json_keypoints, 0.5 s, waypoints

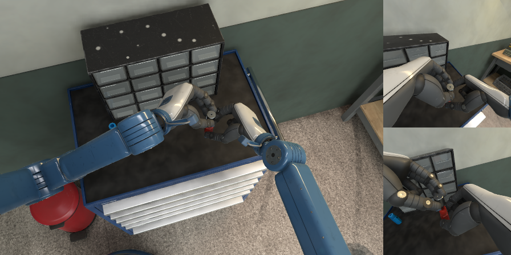R 710 162 1084, -44 57 -70, 79 61 0, 17, tips 22 45 176, 33 82 179, 9 84 178, -14 61 79, -31 60 72. L 702 170 1167, 47 -41 -79, -65 -76 1, 17, tips 21 -46 176, 34 -85 178, 8 -84 178, -14 -60 80, -31 -60 72. Camera 380 -92 1968, 29 30 -91, 72 -69 0
{"right": {"points": [762.1, 93.3, 1167.7, 695.1, 150.5, 1084.3, 724.2, 172.8, 1084.2], "thumb": [21.8, 45.1, 176.3], "index": [33.0, 82.1, 178.5], "middle": [9.1, 84.0, 177.9], "ring": [-14.0, 60.9, 79.0], "little": [-31.3, 59.7, 71.7]}, "left": {"points": [646.3, 218.5, 1260.8, 690.2, 155.6, 1166.7, 714.3, 183.5, 1166.5], "thumb": [21.3, -46.3, 176.4], "index": [34.0, -85.2, 178.2], "middle": [8.3, -83.9, 177.5], "ring": [-14.4, -60.5, 79.6], "little": [-31.3, -59.7, 72.1]}}

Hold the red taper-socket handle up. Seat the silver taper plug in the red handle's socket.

{"right": {"points": [762.4, 92.0, 1168.3, 701.3, 153.8, 1084.8, 718.7, 167.1, 1084.8], "thumb": [27.3, 84.0, 160.4], "index": [29.2, 60.5, 169.5], "middle": [7.8, 65.6, 169.7], "ring": [-14.3, 60.5, 79.4], "little": [-30.8, 59.7, 71.7]}, "left": {"points": [648.1, 216.9, 1259.2, 697.0, 159.8, 1165.0, 711.2, 176.3, 1164.9], "thumb": [27.1, -84.3, 161.4], "index": [30.7, -64.4, 170.2], "middle": [7.6, -66.9, 168.7], "ring": [-14.8, -60.3, 79.7], "little": [-30.7, -59.6, 72.0]}}
